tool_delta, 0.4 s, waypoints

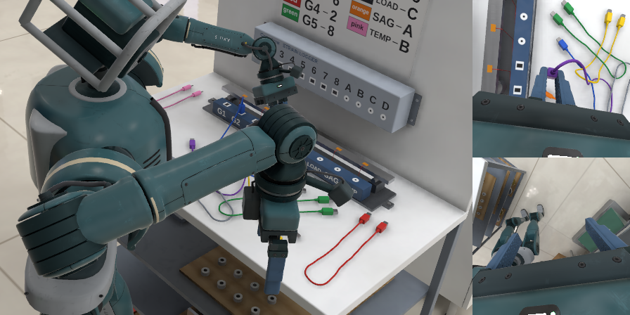R 104 679 749, 0 100 0, 5 0 -100, 110. L 208 954 1558, 34 85 -41, -78 1 -63, 15. Base. Camera 1090, 5 56 82, 100 -8 0

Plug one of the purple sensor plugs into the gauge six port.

R500500500 L488465530508526491485 B500500500
